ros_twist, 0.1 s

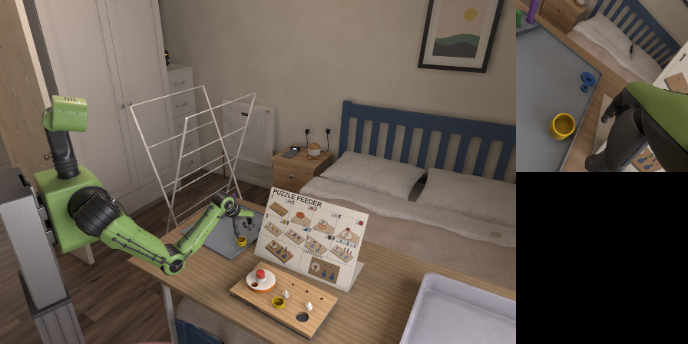R 615 -156 103, 1 -10 -100, 99 14 0, 35, tips 15 12 125, 15 81 125, 6 44 74, -10 40 66. Base. Camera -125 -1170 995, 57 70 -44, 77 -64 -2

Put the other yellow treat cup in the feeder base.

twist: {linear: {x: 0.039, y: 0.122, z: -0.085}, angular: {x: 0.09, y: 0.01, z: 0.22}}
gripper: {position: 0.035}
thumb: {thumb_x: 0.000, thumb_y: 0.000, thumb_z: 0.000}
index: {index_x: 0.000, index_y: 0.000, index_z: 0.000}
middle: {middle_x: 0.000, middle_y: 0.000, middle_z: 0.000}
ring: {ring_x: 0.000, ring_y: 0.000, ring_z: 0.000}
cmd_vel: {linear: {x: 0.000, y: 0.000}, angular: {z: 0.00}}
